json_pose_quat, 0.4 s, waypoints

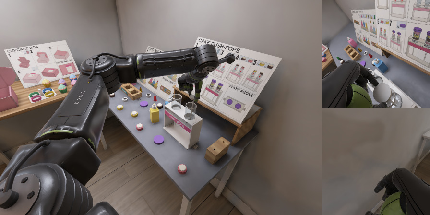R 519 -453 1048, 57 20 -80, 32 -95 0, 26, tips 15 18 124, 15 75 126, 6 43 74, -10 40 66, -21 39 59. L 580 323 1053, 8 -8 -99, -50 -87 3, 22, tips 16 -21 124, 15 -71 125, 6 -45 64, -10 -43 57, -22 -42 52. Base. Head 42 38. Camera 87 57 1414, 59 53 -61, 67 -74 0
{"right": {"position": [0.519, -0.453, 1.048], "rotation": [0.053, -0.935, -0.152, -0.315], "gripper": 0.026, "thumb": [0.015, 0.018, 0.124], "index": [0.015, 0.075, 0.126], "middle": [0.006, 0.043, 0.074], "ring": [-0.010, 0.040, 0.066], "little": [-0.021, 0.039, 0.059]}, "left": {"position": [0.580, 0.323, 1.053], "rotation": [0.030, 0.965, -0.257, 0.048], "gripper": 0.022, "thumb": [0.016, -0.021, 0.124], "index": [0.015, -0.071, 0.125], "middle": [0.006, -0.045, 0.064], "ring": [-0.010, -0.043, 0.057], "little": [-0.022, -0.042, 0.052]}, "base": [0.000, 0.000, 0.000], "head": [0.730, 0.658]}

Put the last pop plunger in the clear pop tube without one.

{"left": {"position": [0.580, 0.323, 1.032], "gripper": 0.012, "thumb": [0.016, -0.028, 0.123], "index": [0.016, -0.065, 0.124], "middle": [0.006, -0.045, 0.065], "ring": [-0.010, -0.042, 0.057], "little": [-0.021, -0.041, 0.052]}, "head": [0.728, 0.658]}
